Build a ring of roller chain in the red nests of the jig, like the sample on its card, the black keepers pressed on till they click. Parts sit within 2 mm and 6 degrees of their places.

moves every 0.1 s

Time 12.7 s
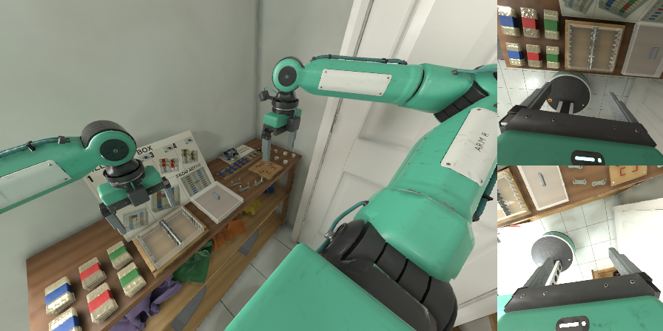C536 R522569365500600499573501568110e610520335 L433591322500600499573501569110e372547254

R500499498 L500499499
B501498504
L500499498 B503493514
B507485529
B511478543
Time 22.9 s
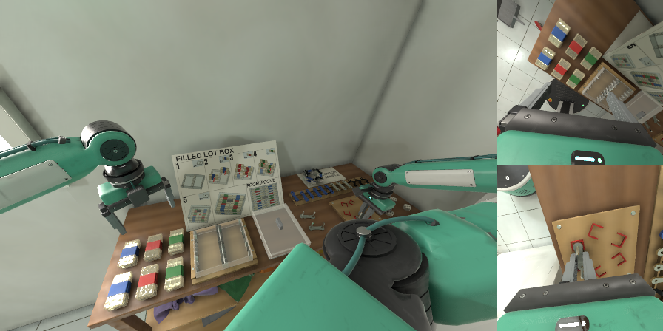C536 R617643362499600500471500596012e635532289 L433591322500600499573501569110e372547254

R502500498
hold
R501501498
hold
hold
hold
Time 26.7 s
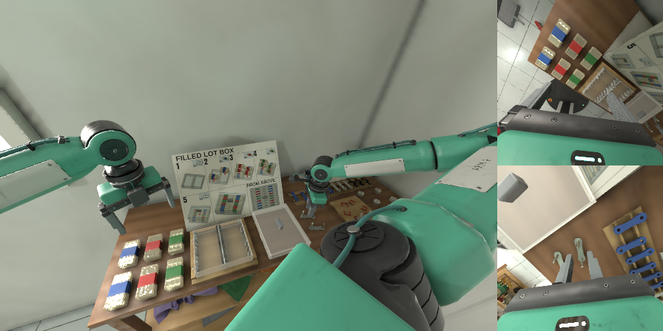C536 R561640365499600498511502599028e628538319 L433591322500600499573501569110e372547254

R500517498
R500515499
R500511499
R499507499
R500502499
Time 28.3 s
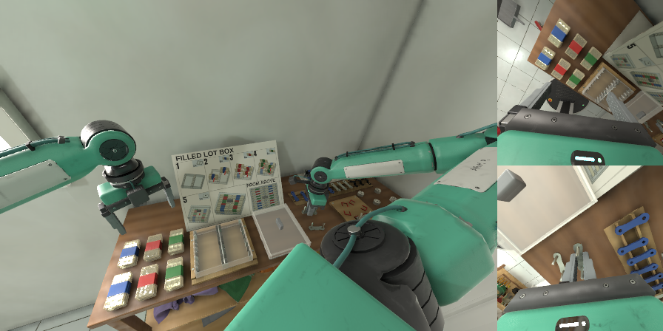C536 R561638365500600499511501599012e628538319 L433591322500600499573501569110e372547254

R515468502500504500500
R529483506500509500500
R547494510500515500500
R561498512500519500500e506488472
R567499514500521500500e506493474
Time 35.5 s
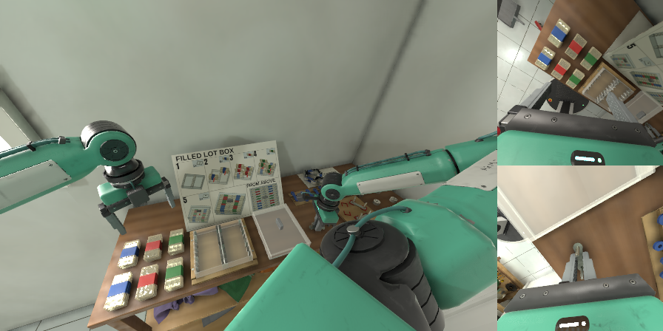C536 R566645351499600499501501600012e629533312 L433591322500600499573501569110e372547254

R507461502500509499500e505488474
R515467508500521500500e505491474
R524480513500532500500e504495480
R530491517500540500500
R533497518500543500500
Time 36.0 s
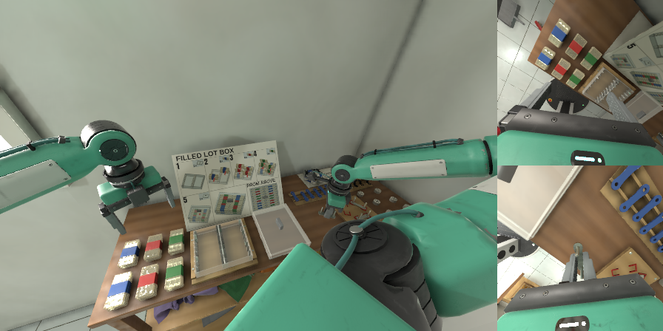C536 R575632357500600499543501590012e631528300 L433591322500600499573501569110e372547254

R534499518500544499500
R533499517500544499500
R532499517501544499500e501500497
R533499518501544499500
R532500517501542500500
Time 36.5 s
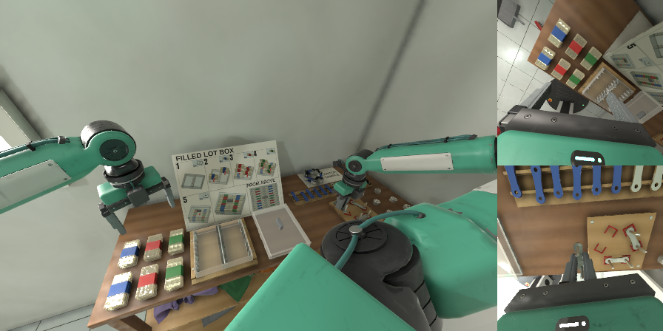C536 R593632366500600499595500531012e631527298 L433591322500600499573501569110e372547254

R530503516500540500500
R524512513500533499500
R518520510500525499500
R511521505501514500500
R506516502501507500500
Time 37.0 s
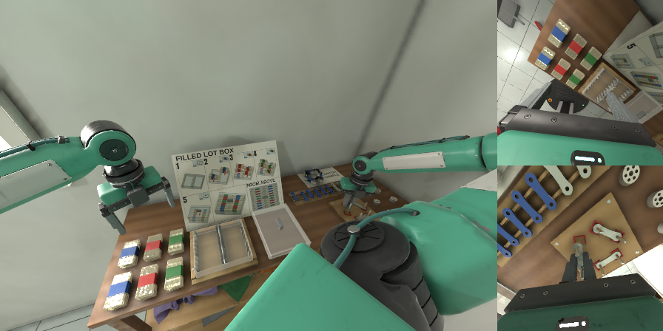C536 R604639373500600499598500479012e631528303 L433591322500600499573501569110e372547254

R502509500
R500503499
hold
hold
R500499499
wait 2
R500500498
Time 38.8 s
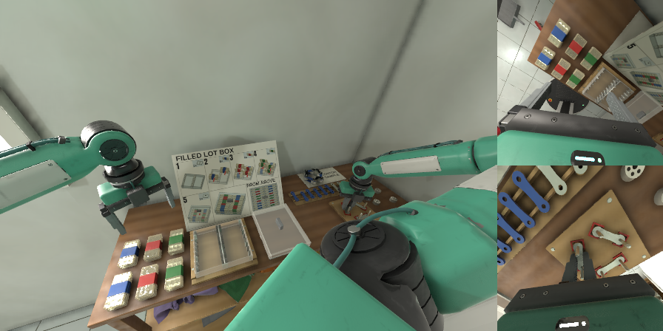C536 R605644373499600500597501477012e631530305 L433591322500600499573501569110e372547254

hold
hold
R500500499
hold
hold
hold
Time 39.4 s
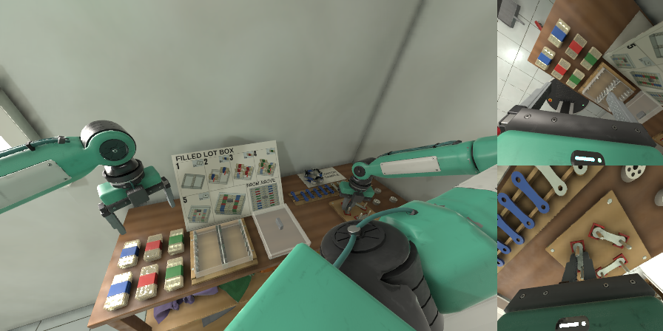C536 R605644373500600500597500477012e631530305 L433591322500600499573501569110e372547254

R499499498500500500511
hold
R500500499
hold
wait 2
R500491499e502501495
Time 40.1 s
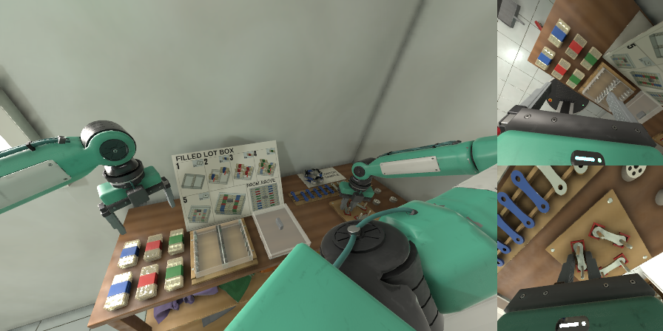C536 R605644373500600500597500477023e631530305 L433591322500600499573501569110e372547254

R500482499
R500471499
R500467501500499500500
R497476513500493500500
R495490527500486500500
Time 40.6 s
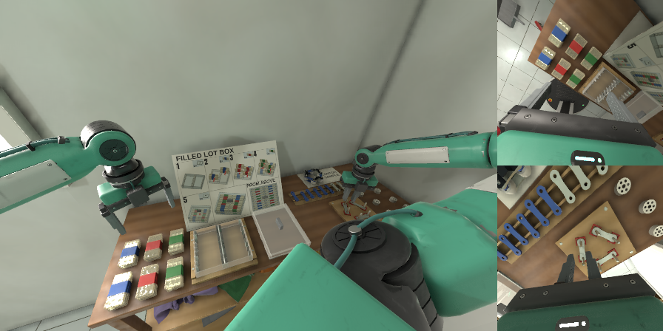C536 R604632377500600500599500484023e631528301 L433591322500600499573501569110e372547254

R492499546500478500500
R490502557500473500500
R489506554500474499500
R491510543501478499500
R495512526501486500500
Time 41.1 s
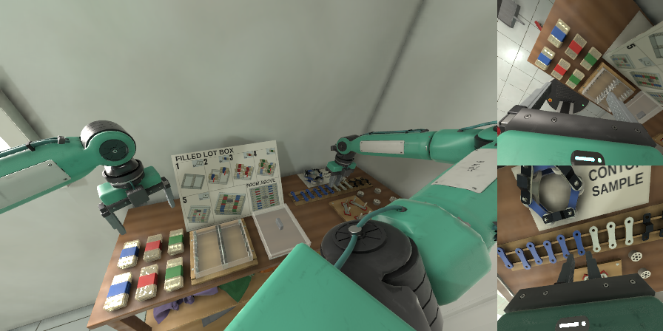C536 R599636402500600499597500525023e628540320 L433591322500600499573501569110e372547253

R498512513501493500500
R500508504
R500504500
R500501499
hold
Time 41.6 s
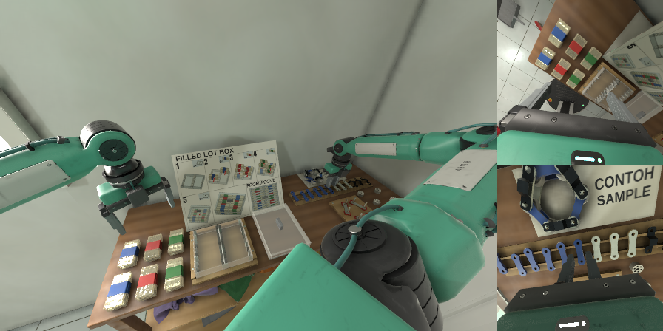C536 R599639404500600500596500528023e626543324 L433591322500600499573501569110e372547253

hold
hold
R500502499
R499505499
R499508499
R500510499
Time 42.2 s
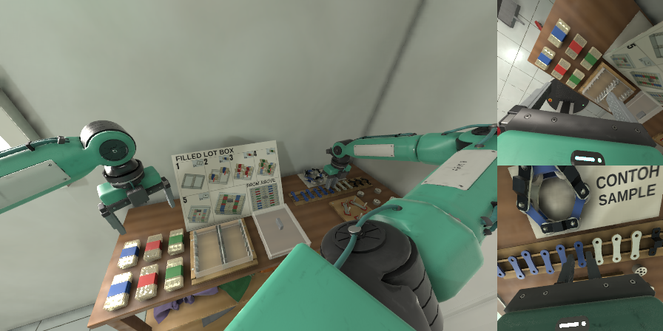C536 R599642404500600500596500528023e626544325 L433591322500600499573501569110e372547253

R500508499
R499505499
hold
hold
R501499499500500500477
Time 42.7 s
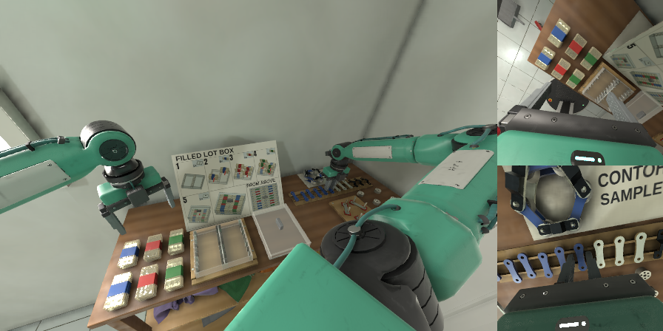C536 R599645404500600500596500528022e625544326 L433591322500600499573501569110e372547253

hold
R500499499
hold
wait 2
R500490498
R501481497
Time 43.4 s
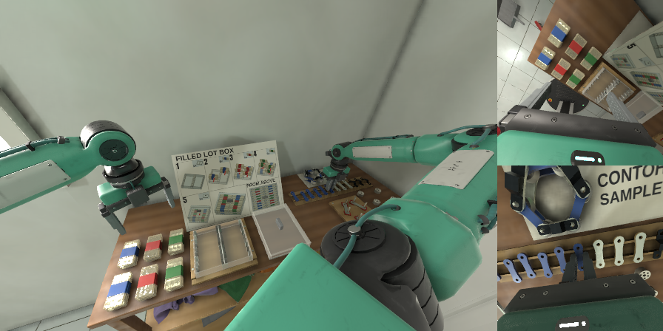C536 R599644404500600500596500528012e625544326 L433591322500600499573501569110e372547253

R505470491500503500500e507493485
R511466482500507500500
R523475466500514500500
R533489452500519500500
R538497445500522500500
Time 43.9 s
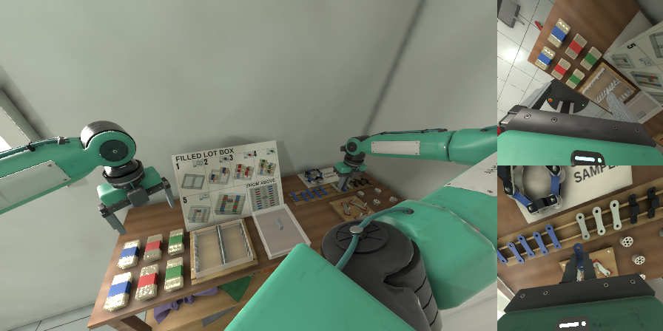C536 R608632392500600500599500511012e630535311 L433591322500600499573501569110e372547253

R538499444500523500500
R532500451500520500500e505485460
R525501461499515500500
R516502476499509500500
R509503488500505500500
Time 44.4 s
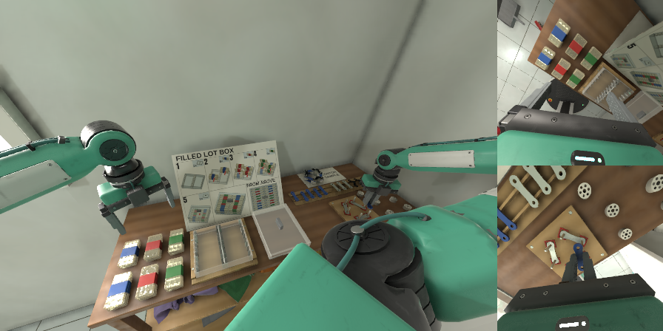C536 R622633370500600500598500480012e632527292 L433591322500600499573501569110e372547254

R503502495
R501501497500501500500
hold
hold
hold
R500501500
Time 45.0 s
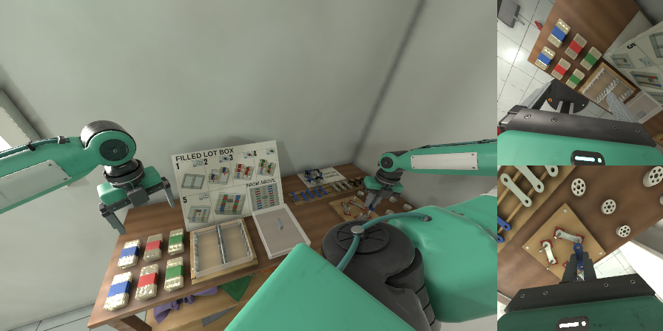C536 R623634369500600500597500477012e632526291 L433591322500600499573501569110e372547254

R500504500499500501500
R500505499
R500506499
R499509499
R499513498
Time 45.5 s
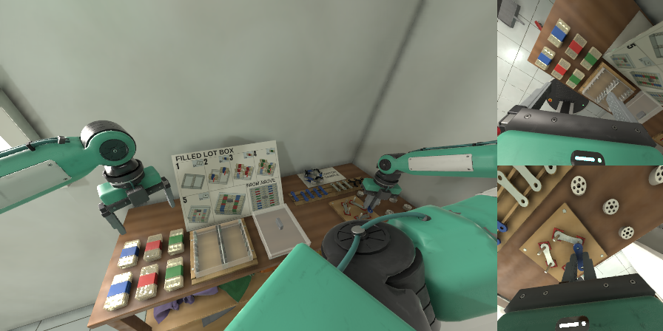C536 R623637369499600499597500477012e633528294 L433591322500600499573501569110e372547254

R500514499
R500513499
R500509499
R500505499
hold
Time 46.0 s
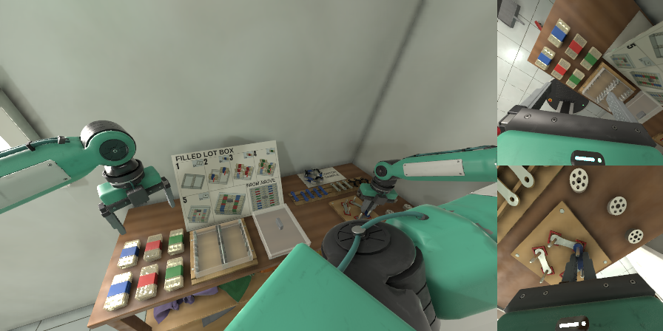C536 R623643369499600499597500477012e633530297 L433591322500600499573501569110e372547254

hold
hold
R500499498500500500511
hold
hold
R500499499
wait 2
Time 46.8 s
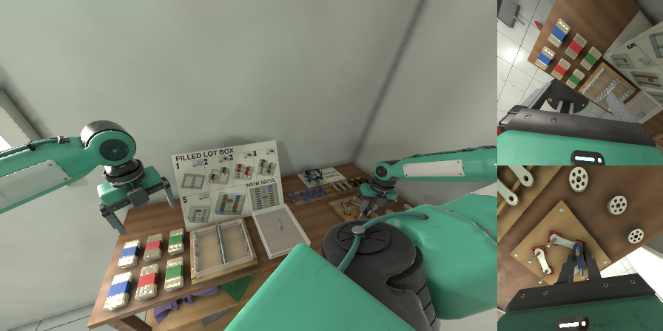C536 R623644369499600499597500477023e633530297 L433591322500600499573501569110e372547254

R500491499
R500482499
R500473499
R497470501500498500500
R488478510500494500500
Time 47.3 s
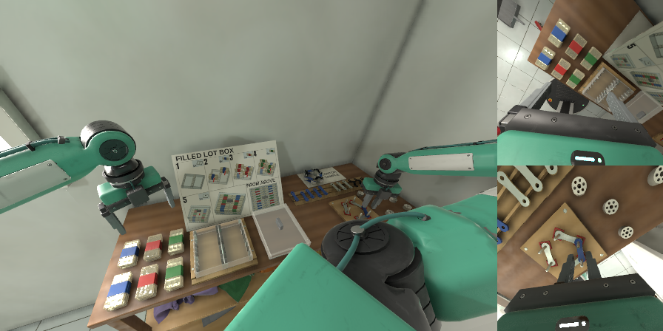C536 R623634369500600499598500478023e632527293 L433591322500600499573501569110e372547254

R477491522500490500500
R464499535500484500500
R456500543501480500500
R452500546501479500500e493525547
R453500545501480500500e491527546
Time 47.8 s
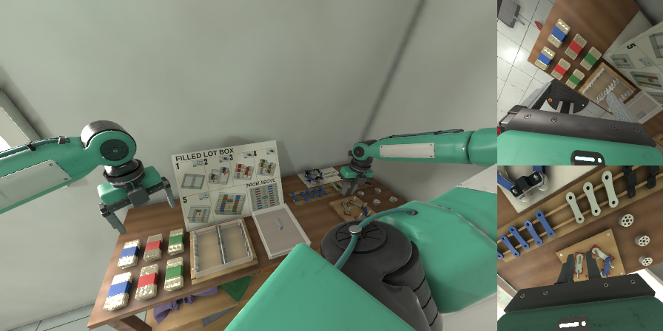C536 R605633388500600499600500507023e630533309 L433591322500600499573501569110e372547254

R459505538501482500500e490526541
R469510529501486500500
R481513518501491500500
R491512509
R496508502
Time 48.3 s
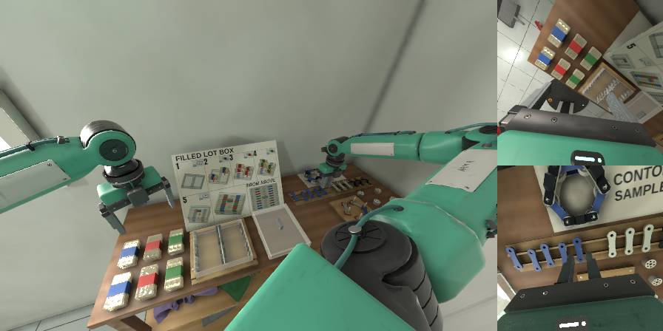C536 R590638401500600499596500528023e626543324 L433591322500600499573501569110e372547253

R499503499500500500500
R500501498
hold
hold
hold
R500501499
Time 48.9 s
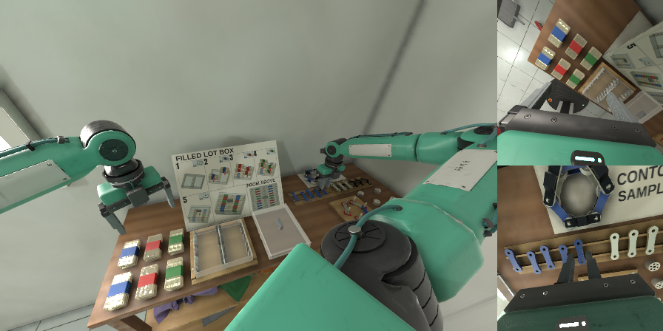C536 R590639401500600499596500528023e626543325 L433591322500600499573501569110e372547253

R500505499
R500509499
R500510499
R500508499501499500500
R500505499
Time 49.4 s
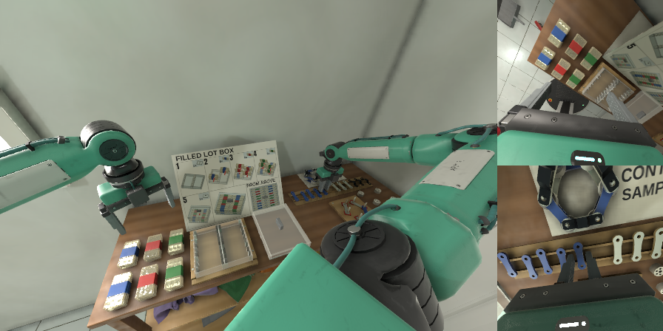C536 R590644401500600499596500529023e625544327 L433591322500600499573501569110e372547253

hold
hold
R500498499500500500477
hold
hold
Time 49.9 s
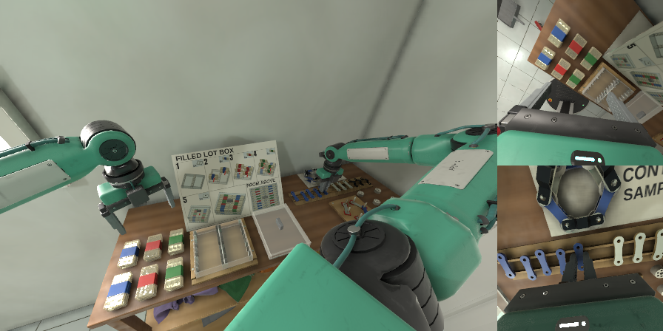C536 R590645402500600500596500529012e625544327 L433591322500600499573501569110e372547253

R500499498
hold
hold
hold
R500491499
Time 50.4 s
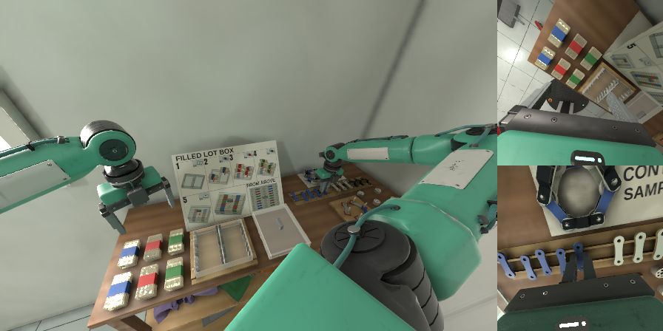C536 R590645401500600500596500529012e625544327 L433591322500600499573501569110e372547253

R501481498
R504471491500497500500
R508466481500493500500
R516475464500487500500
R523488449500481500500e513479456
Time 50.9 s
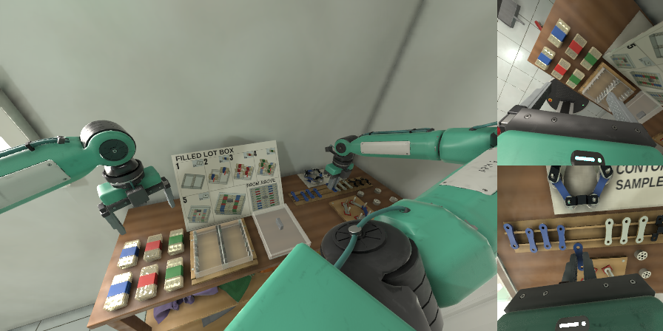C536 R595632391500600500591500542012e629537316 L433591322500600499573501569110e372547253

R527497441500477500500e513480450
R527499441500477500500e510482449
R523500449499481500500
R517501460499485500500
R511502475499490500500
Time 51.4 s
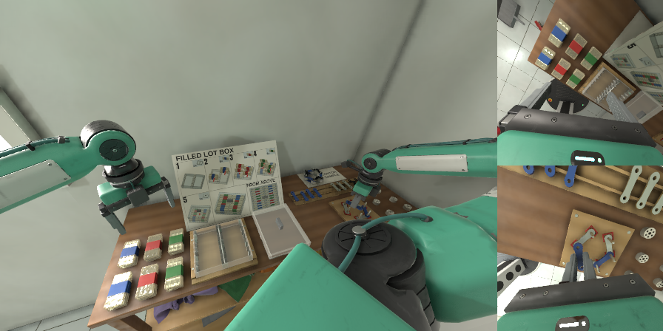C536 R606632366500600500571500570012e633528292 L433591322500600499573501569110e372547254

R506503487500495500500
R502502495
R500501498
R500500499
hold
hold
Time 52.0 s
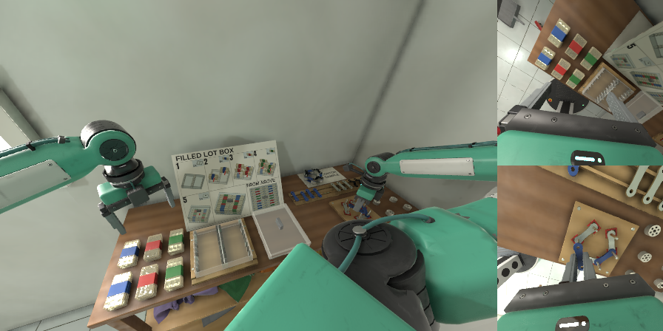C536 R607634364500600500569500572012e633527290 L433591322500600499573501569110e372547254

hold
R500501499
R500504499
R500505499
R500506499
R500509498
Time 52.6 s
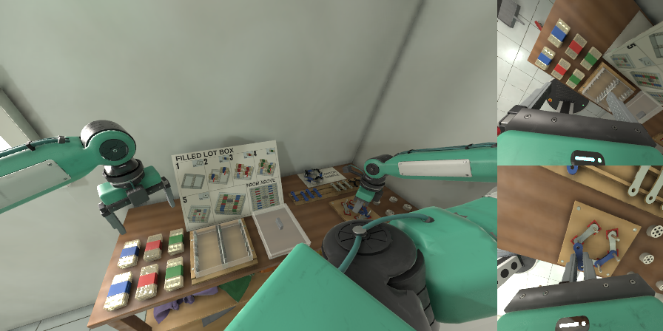C536 R607636364500600500569500572012e633528291 L433591322500600499573501569110e372547254

R500512498
R500514499
R500513499
R500509499
R500504499
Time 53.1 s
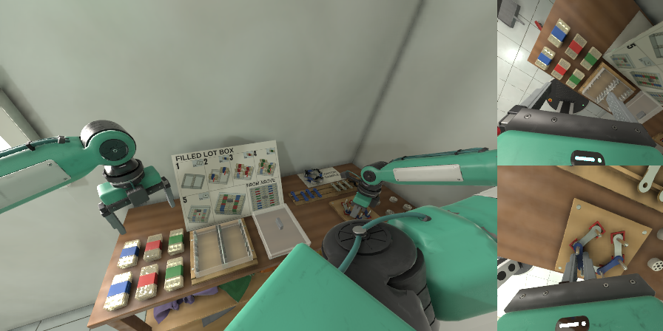C536 R607643364500600500569500572012e633530295 L433591322500600499573501569110e372547254

hold
hold
R500499499
hold
R500499499500499500511
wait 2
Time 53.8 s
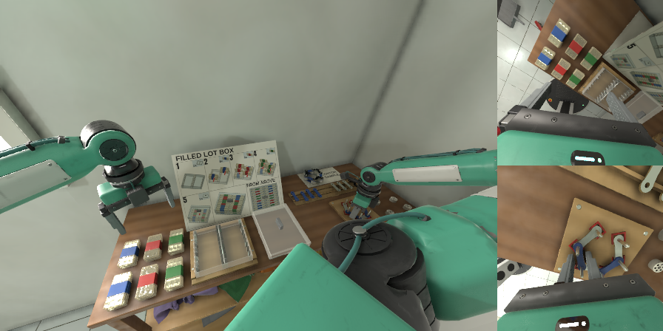C536 R608643364500600500569500573023e633530295 L433591322500600499573501569110e372547254

hold
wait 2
R500492498
R499483498
R499473499500501500500e500495489
R498470501e500495489
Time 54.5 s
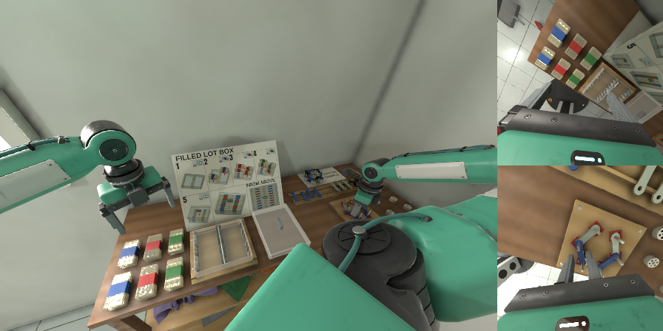C536 R607637364500600500569500572023e633529292 L433591322500600499573501569110e372547254

R492479510500505500500e499499503
R483491521500511500500e498505522
R472498536500518500500
R465499546500522500500
R462500549500524500500
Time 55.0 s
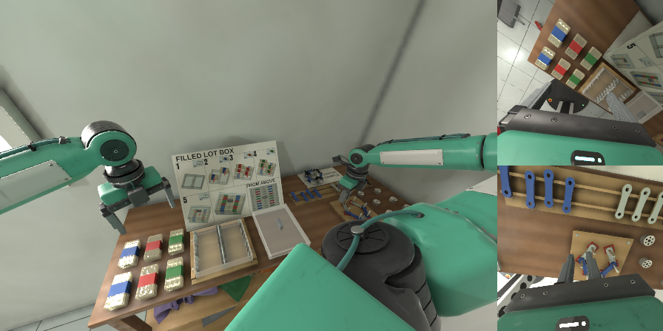C536 R597632378500600499584500554023e631532304 L433591322500600499573501569110e372547254

R463501547501524500500
R468506539501520500500
R476511530501515500500
R486513518501509500500
R493511508501504500500
